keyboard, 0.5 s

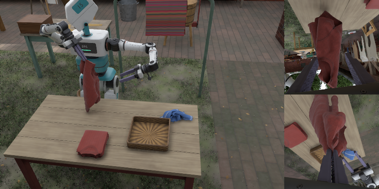R -438 825 1534, 45 88 -16, 65 -20 74, 3. L -182 986 1518, -93 35 -5, 5 0 -100, 70. Base. Camera 2106, -2 60 80, 100 3 0

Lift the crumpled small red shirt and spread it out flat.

R> a3 f4 w8 i9 e17 l1 z2 L> a2 r11 w1 e1
